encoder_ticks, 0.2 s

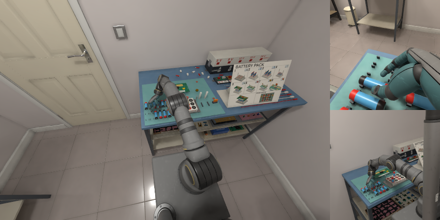R joints -10 66 -10 49 -139 -102 106, 471 131 43, -67 -13 -73, 0 98 -18, 13, tips 13 21 105, 12 57 106, 5 37 62. Torso joints 487. Base. Camera 13 146 651, 60 -11 -80, -18 -98 0
1937,2793,1930,2606,467,892,3249,13,13,21,105,12,57,106,5,37,62,487,0,0,2048

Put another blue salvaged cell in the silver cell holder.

1938,2816,1930,2591,470,895,3248,13,12,21,105,12,56,106,5,37,62,487,0,0,2048
